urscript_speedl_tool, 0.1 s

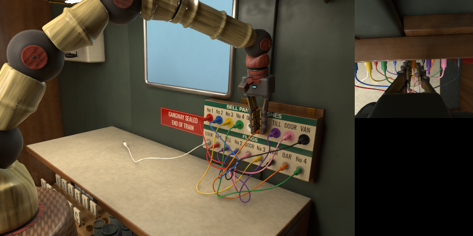R 276 261 883, 14 98 14, 71 0 -70, 14. Base. Camera 486, 0 25 97, 100 -1 0

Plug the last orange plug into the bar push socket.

speedl(in_tool([0.000, 0.000, 0.000, 0.00, 0.00, 0.00]), a=5)
rq_move(201)
set_base([0.000, 0.000, 0.00])
